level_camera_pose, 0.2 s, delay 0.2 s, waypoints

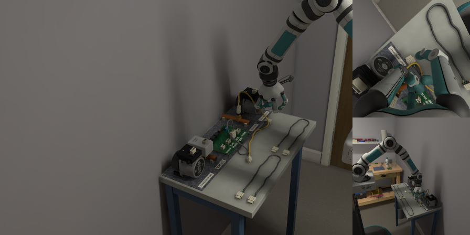R 353 925 1544, 17 96 22, -57 28 -77, 39, tips 0 28 100, 27 -9 146, 16 22 108, -16 22 108, -27 -9 146. Base. Camera 1010, -5 52 85, 100 9 0
R588731636517596522443528423039t500500500i500500500m500500500r500500500l500500500 B500500500

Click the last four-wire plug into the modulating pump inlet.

R584745636521593532449538423038m500500501r500500501 B501499500
